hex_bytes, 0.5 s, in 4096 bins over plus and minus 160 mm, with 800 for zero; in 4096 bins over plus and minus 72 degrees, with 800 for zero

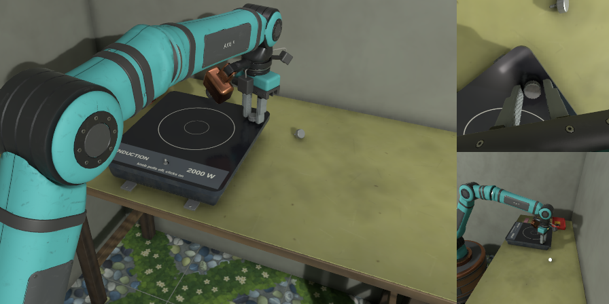R 70 560 913, 0 100 0, 71 0 -71, 32. Base. Camera 639, 1 59 80, 100 -1 0

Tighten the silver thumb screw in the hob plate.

7FA7FA8088007FF7F7FFF800800800
